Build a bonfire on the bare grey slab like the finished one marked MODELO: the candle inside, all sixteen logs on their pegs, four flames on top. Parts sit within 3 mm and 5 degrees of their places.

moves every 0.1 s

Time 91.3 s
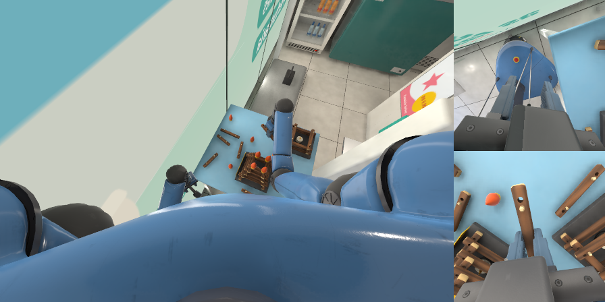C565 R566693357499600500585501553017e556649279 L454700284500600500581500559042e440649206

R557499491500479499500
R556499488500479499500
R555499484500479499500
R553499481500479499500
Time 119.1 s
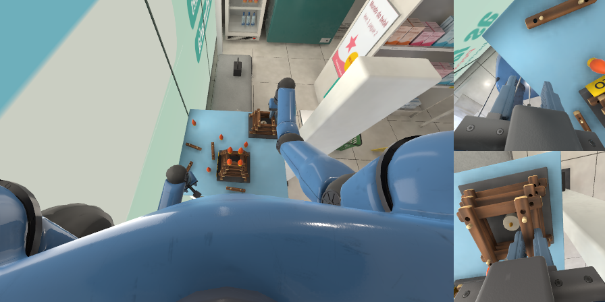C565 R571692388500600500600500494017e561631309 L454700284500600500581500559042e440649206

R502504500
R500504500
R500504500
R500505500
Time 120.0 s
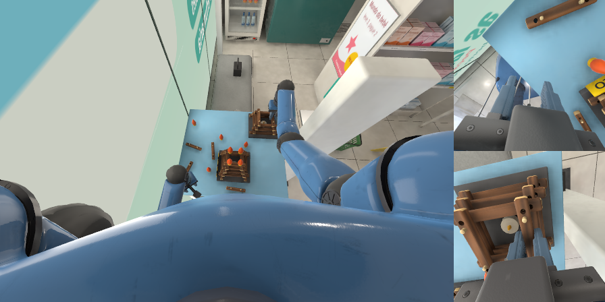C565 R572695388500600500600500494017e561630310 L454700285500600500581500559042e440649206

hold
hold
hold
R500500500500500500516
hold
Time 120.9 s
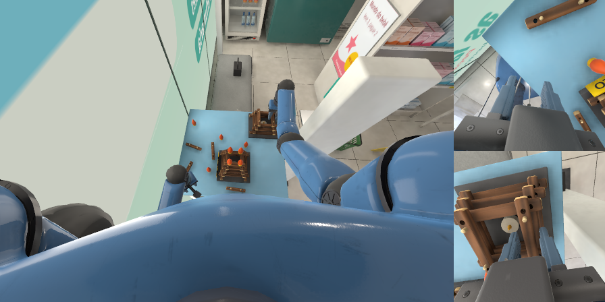C565 R571694388500600500600500494033e561631309 L454700284500600500581500559042e440649206

R491479495
R473479488500499500500
R457484481500497500500
R448492477500497500500
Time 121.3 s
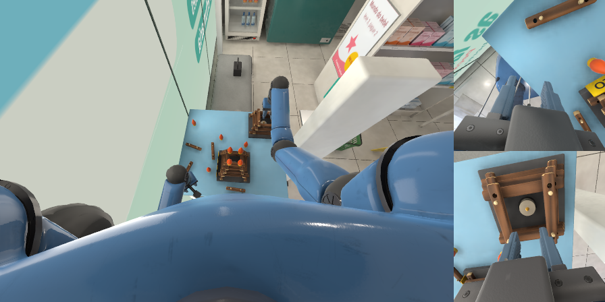C565 R558686382500600501600500496033e556635304 L454700284500600500581500559042e440649206

R445499475499498500500
R445503475499498500500
R445506476500497500500
R446509476500497501500
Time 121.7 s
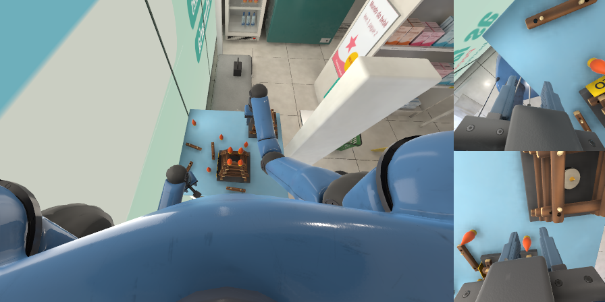C565 R533687372501600501600499500033e547642294 L454700284500600500581500559042e440649206

R447511476499498501500
R446512476499498500500
R446512476500498500500
R447512477500497501500
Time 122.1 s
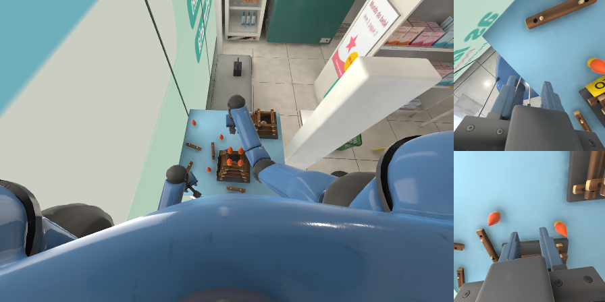C565 R509693361501600500600499503033e539644288 L454700284500600500581500559042e440649206

R447513477500497501500
R447515476500498501500
R450517478500498501500
R456520480500498500500
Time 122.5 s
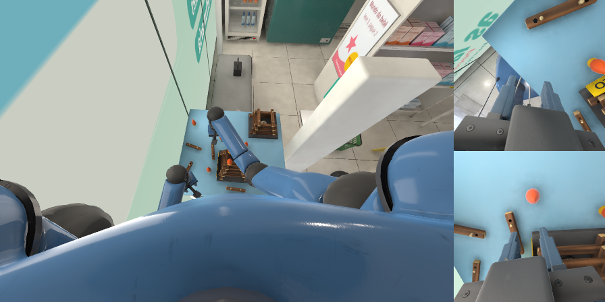C565 R486700351501600500600499507033e531644284 L454700284500600500581500559042e440649206

R466523485500498500500
R482522492
R494517498
R499509500
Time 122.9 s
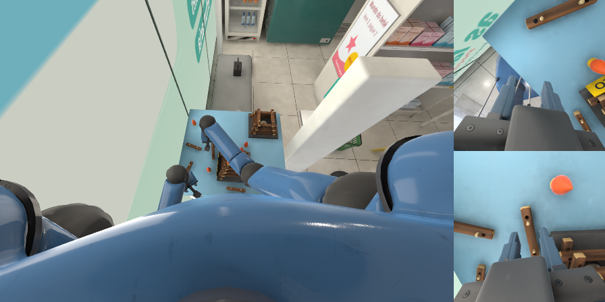C565 R479709348501600500600499508033e527643284 L454700284500600500581500559042e440649206

R501502500500500501500
hold
hold
R500508500
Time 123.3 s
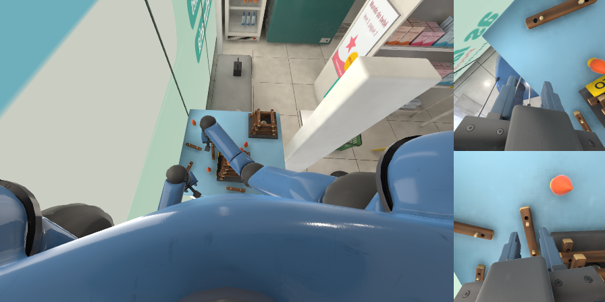C565 R479709348500600500600500508033e527643284 L454700284500600500581500559042e440649206

R500517501
R500519500
R500517500
R500511500
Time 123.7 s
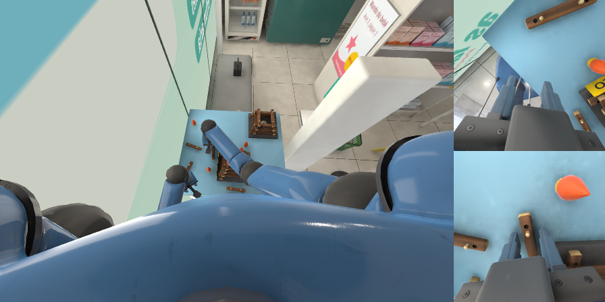C565 R479717348500600500600500508033e526642285 L454700284500600500581500559042e440649206

R500504500500500500467
hold
hold
R500500500
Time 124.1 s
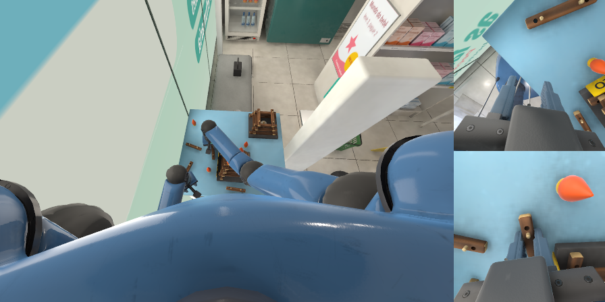C565 R479718348500600500600500508017e526642285 L454700284500600500581500559042e440649206

hold
hold
R500498500
R500489500
R501476500
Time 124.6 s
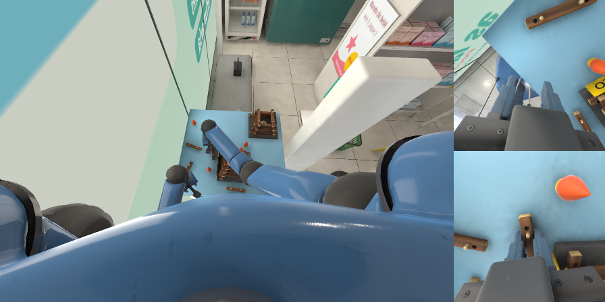C565 R479716348500600500600500508017e526642285 L454700284500600500581500559042e440649206

R504460502500498500500
R507448504500496500500
R513444508499493500500
R520446512499490499500
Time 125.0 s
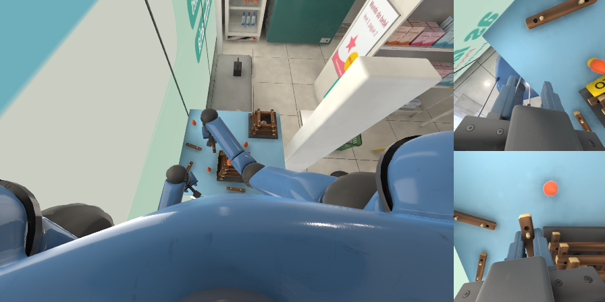C565 R483695350499600500599500514017e528643284 L454700284500600500581500559042e440649206

R531456518499484499500
R541468524499478500500
R548483529500475500500
R552495531500473499500
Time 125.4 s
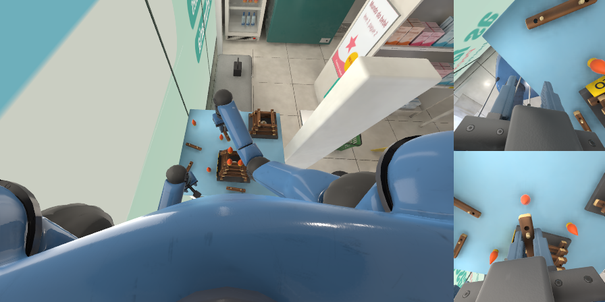C565 R500680360499600500590501544017e533642290 L454700284500600500581500559042e440649206

R553502531500472499500
R553504531500472500500
R552505531501472500500
R552505530501472499500
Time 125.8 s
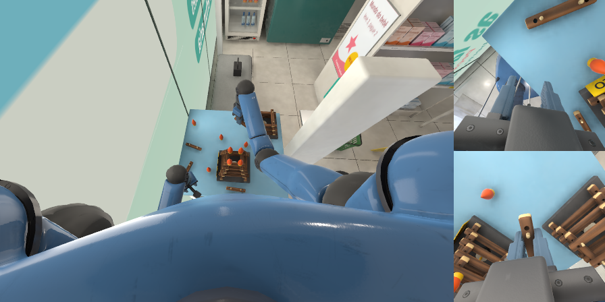C565 R523682374499600499563501578017e541639298 L454700284500600500581500559042e440649206

R552504530501472499500
R552505530500473500500
R550506529500474500500
R544507527501476499500
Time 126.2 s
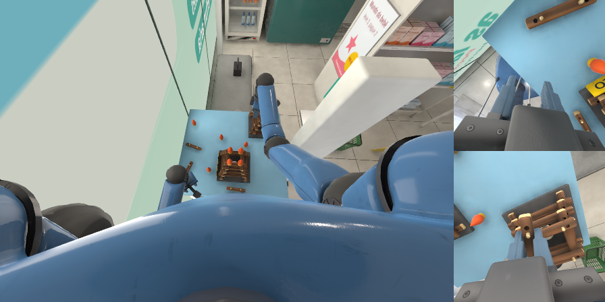C565 R546684387499600499526501597017e550632308 L454700284500600500581500559042e440649206

R533506520501482499500
R521504512501488500500
R510502506
hold
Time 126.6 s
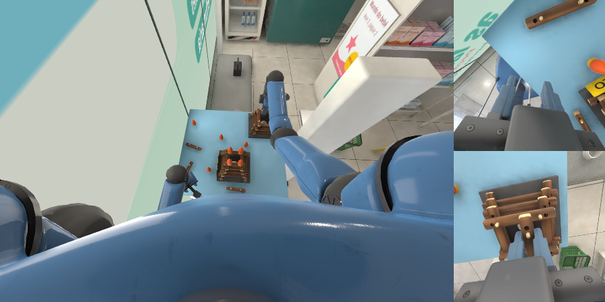C565 R557686393500600500507500600017e555627313 L454700284500600500581500559042e440649206

hold
hold
R500501506
R501503513
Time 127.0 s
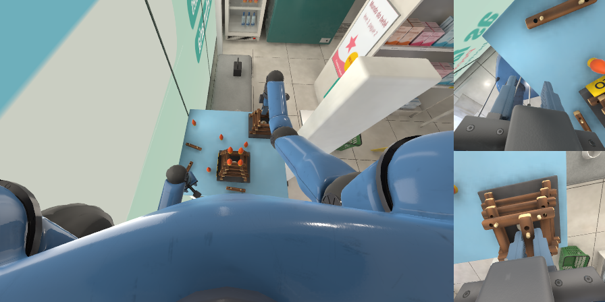C565 R557687394500600500507500600017e555626314 L454700284500600500581500559042e440649206

R501503514500499500500
R500504510
R500504504
R500504500
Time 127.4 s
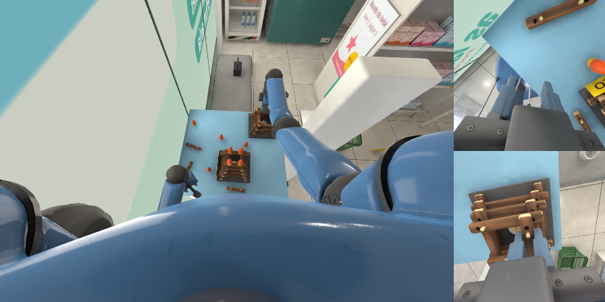C565 R557689398500600500506500600017e555620319 L454700284500600500581500559042e440649206

R500504500
R500505500
R500505500
R500505500
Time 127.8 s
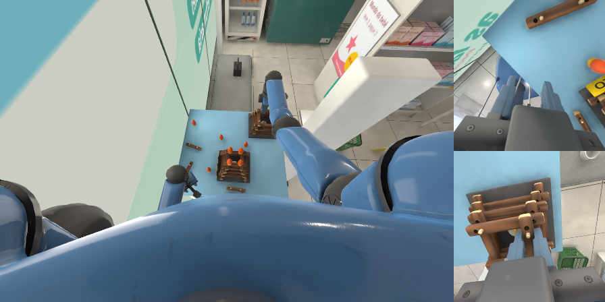C565 R557691398500600500506500600017e555620320 L454700284500600500581500559042e440649206

hold
hold
R500501500500501500516
hold
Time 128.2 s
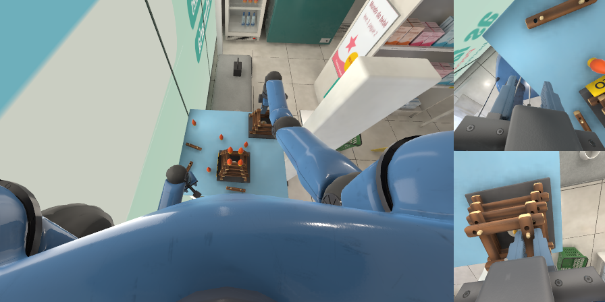C565 R557691399500600500506500600017e555620320 L454700285500600500581500559042e440649206

hold
hold
R500497500
R499487499500499500500
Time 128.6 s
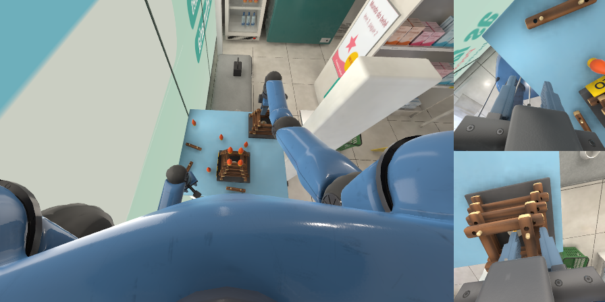C565 R557691398500600500507500600033e555620319 L454700284500600500581500559042e440649206

R496478496500498500500
R481478486500492500500
R464485474500486500500
R454495466499482500500
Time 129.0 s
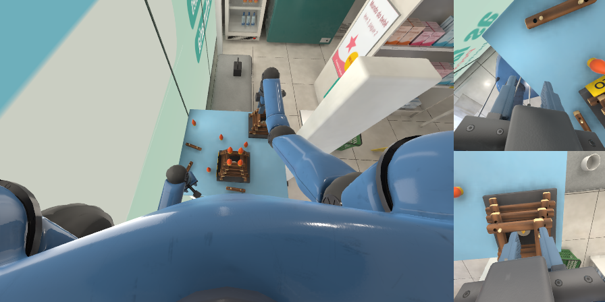C565 R548683392500600501495499600033e551628312 L454700284500600500581500559042e440649206

R450504463499480500500
R450509463500479500500
R450510464500479500500
R450510463499479500500
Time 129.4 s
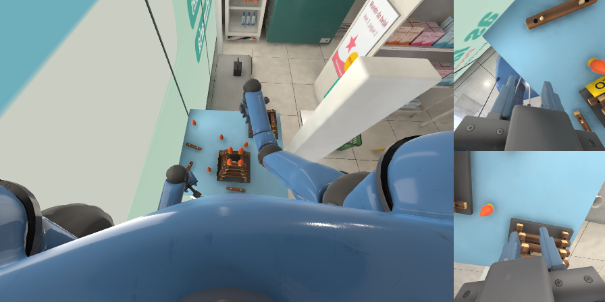C565 R526686377500600501464500593033e543638299 L454700284500600500581500559042e440649206

R450510463499480500500
R450510464499480500500
R451509464499480501500
R453508465500481501500
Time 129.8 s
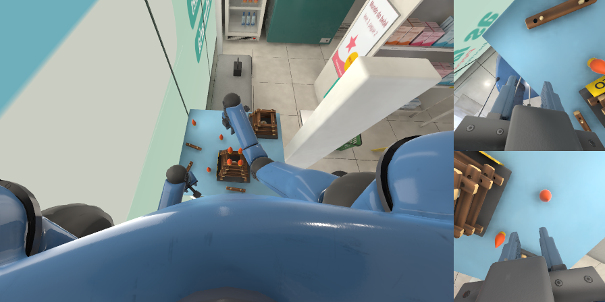C565 R504690360500600500437500577033e535643288 L454700284500600500581500559042e440649206

R457508468500482500500
R467506476500486500500
R479504485499491501500
R490502493
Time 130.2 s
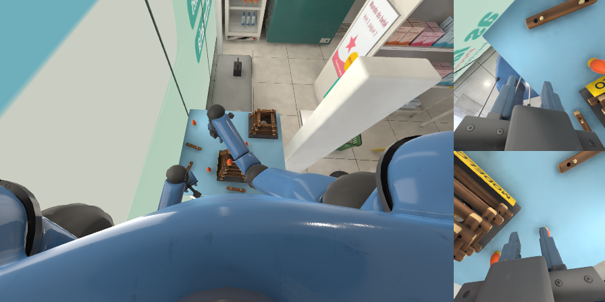C565 R489693350501600500422500562033e531645283 L454700285500600500581500559042e440649206

hold
R500500500500500500500
hold
B500500501
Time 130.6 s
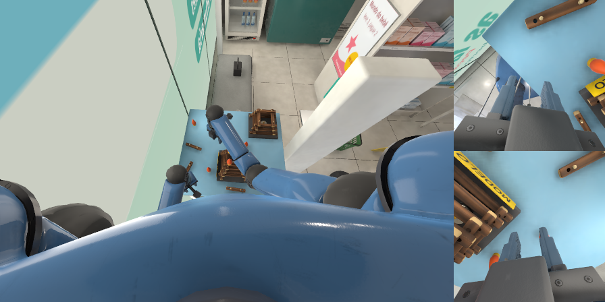C565 R488693349500600500421500561033e531645282 L454700284500600500581500559042e440649206

B500500510
B500500527
B499501543
B499501554
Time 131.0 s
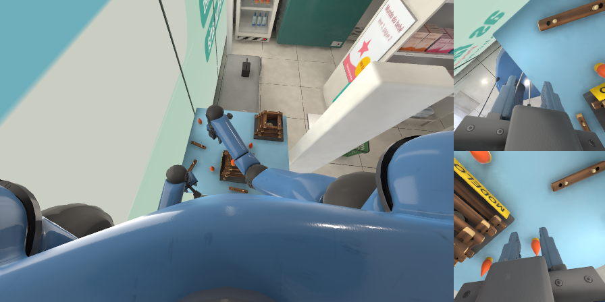C565 R488693349500600500421500562033e530645282 L454700284499600500581500559042e439649206

B499501558
B499501555
B499501545
B499500530
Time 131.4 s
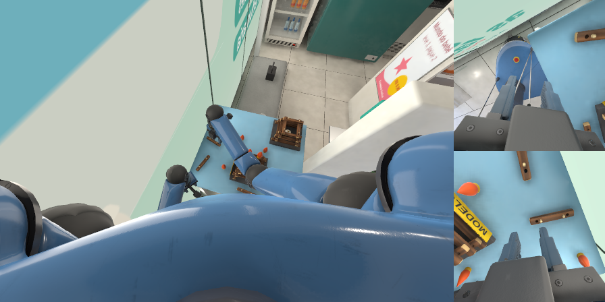C565 R489693349501600500421501562033e532645283 L455700284500600500581500559042e441649206

hold
hold
hold
hold
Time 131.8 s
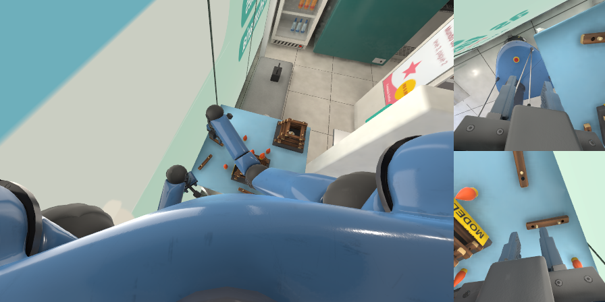C565 R488693349500600500421500562033e531645283 L454700284500600500581500559042e440649206

hold
R498500498
R494505492
R488510483
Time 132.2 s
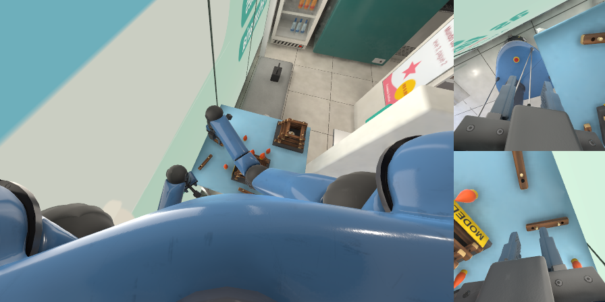C565 R487694348500600500421500561033e531645282 L454700284500600500581500559042e440649206

R479517471
R472523462
R470525461
R472523463
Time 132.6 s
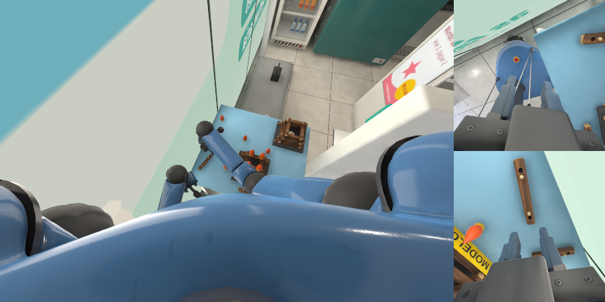C565 R476703333501600500421501562033e529648274 L454700284500600500581500559042e440649206

R479517472
R487511482
R494505491
hold
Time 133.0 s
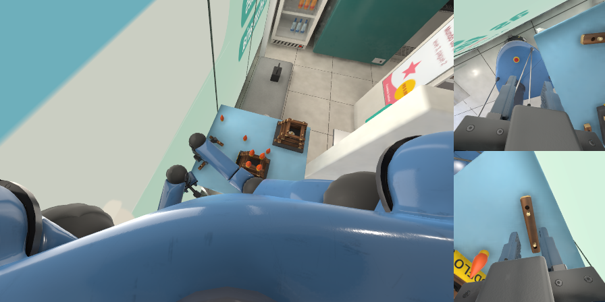C565 R469709324501600500421501562033e528648270 L454700284500600500581500559042e440649206

hold
hold
R499508502
R498516503
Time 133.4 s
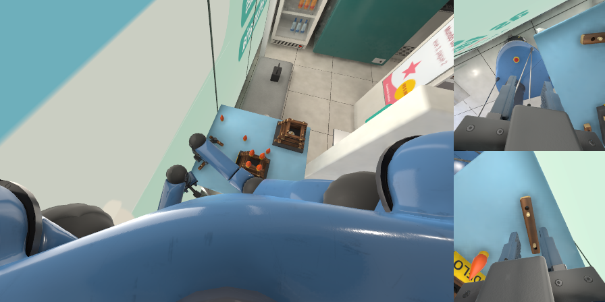C565 R469710324500600500421500562033e528648271 L454700284500600500581500559042e440649206

R499518503500500501500
R500517502
R500511500
R499505500501500500467
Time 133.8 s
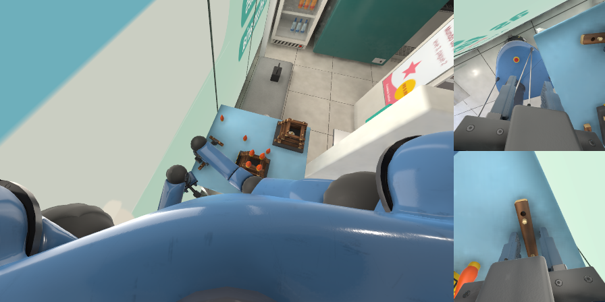C565 R469717325500600499421500562033e527648272 L454700284500600500581500559042e440649206

hold
R500500500500500500500
hold
hold
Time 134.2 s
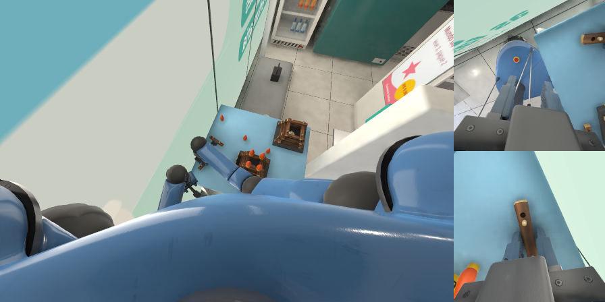C565 R469718325500600500421500562018e527648272 L454700284500600500581500559042e440649206

hold
R501498500
R507492502500502500500
R516484506500505500500
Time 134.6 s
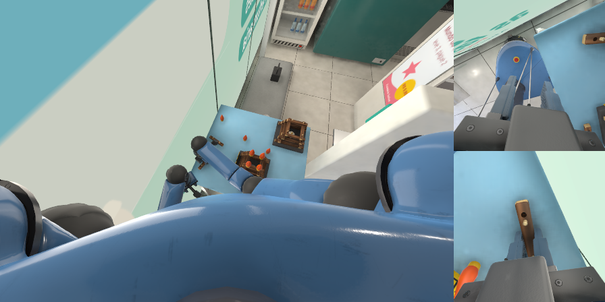C565 R470716325500600500422500563017e528648271 L454700284500600500581500559042e440649206

R529476511500508500500
R539469516500511500500
R546470518499513499500
R549473518499514499500
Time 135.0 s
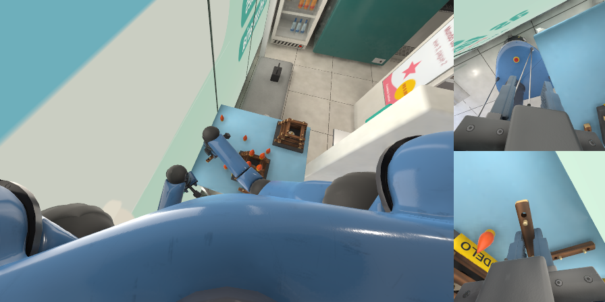C565 R486704332499600500433499574017e536650269 L454700284500600500581500559042e440649206

R550474518500514499500
R552475518500514499500
R553476517500514499500
R554478516500515499500
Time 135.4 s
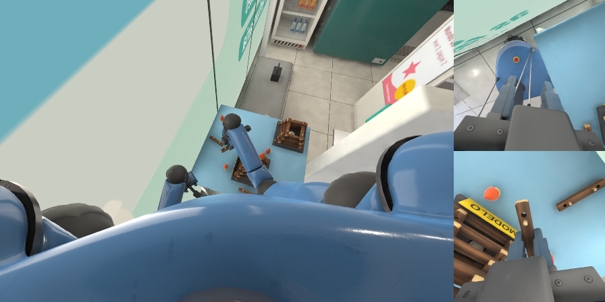C565 R509693339499600500451499587017e543651269 L454700284500600500581500559042e440649206

R555483516500516499500
R557488515500516499500
R558493514500515499500
R559497513500516499500
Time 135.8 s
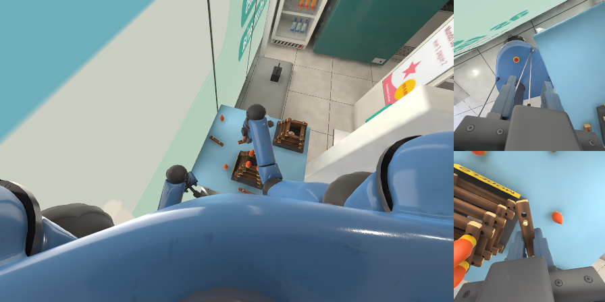C565 R534687346499600500473500596017e549652271 L454700284500600500581500559042e440649206

R559498513500516499500
R559498512500516499500
R560498511500516499500
R560498509500516500500
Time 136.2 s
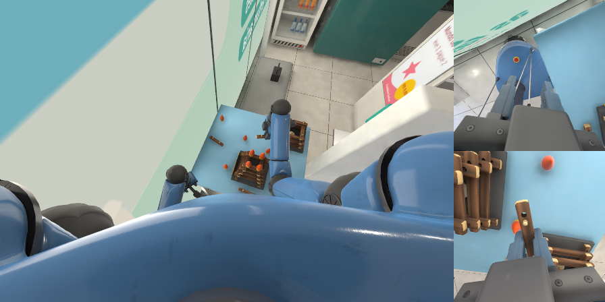C565 R560686351499600500497500600017e555651275 L454700284500600500581500559042e440649206

R560498508500516500500
R560499507500516499500
R557501506500515499500
R552502505500513499500
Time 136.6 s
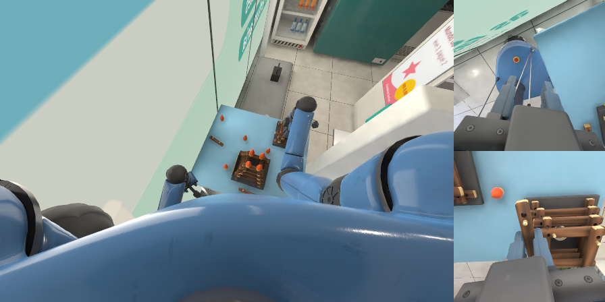C565 R586686354499600500521500598017e563648280 L454700284500600500581500559042e440649206

R539502503500510499500
R526502502500507499500
R512501501
hold
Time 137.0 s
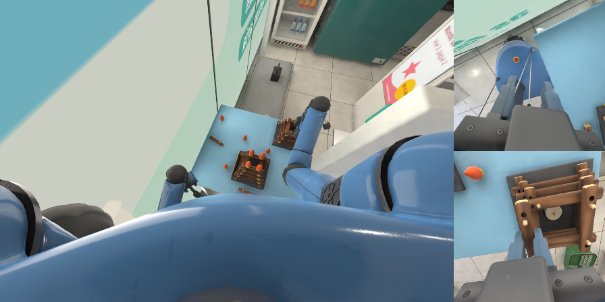C565 R598687354499600500532500595017e568646283 L454700284500600500581500559042e440649206

R500499500
hold
R501500501
R502501507
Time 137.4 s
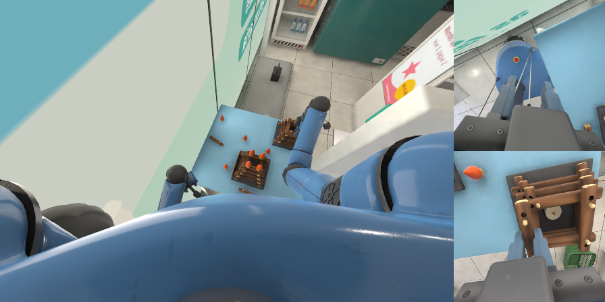C565 R598687355500600500532500595017e568646283 L454700284500600500581500559042e440649206

R504502512
R504503512500501500500
R503504508
R501504504
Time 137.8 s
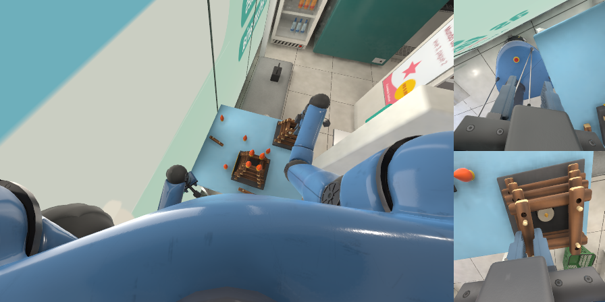C565 R600688359500600500532500595017e569644287 L454700284500600500581500559042e440649206

R500504501
R500505500
R500505500
R500505500
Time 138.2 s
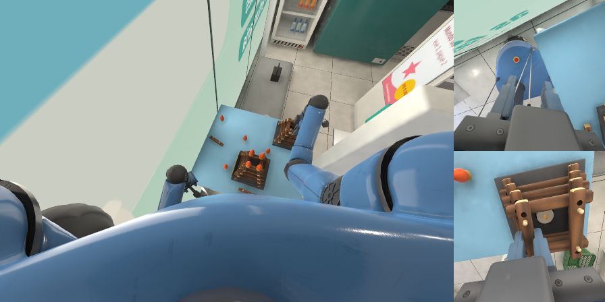C565 R600690360500600500532500595017e569644287 L454700284500600500581500559042e440649206

R500505499
R500503499
hold
hold
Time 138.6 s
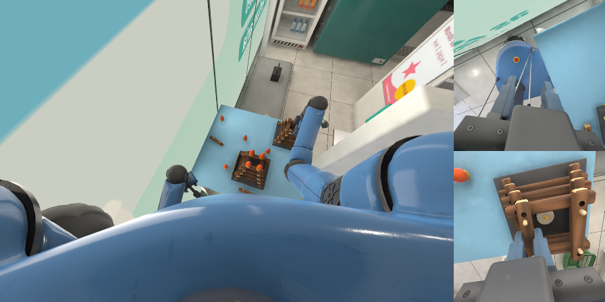C565 R600691360500600500532500595017e569644287 L454700284500600500581500559042e440649206

R500501500499500500516
hold
R500501500500500500500
hold
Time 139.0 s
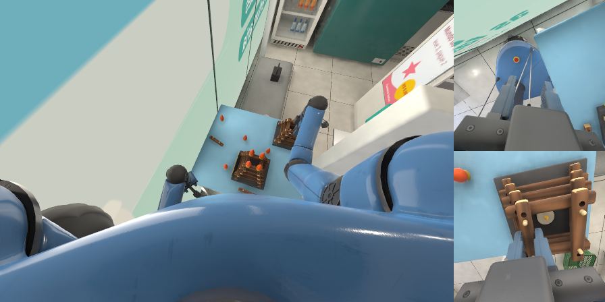C565 R600691360500600500532500595026e569644287 L454700284500600500581500559042e440649206

hold
R500500500
R499494500
R496485500
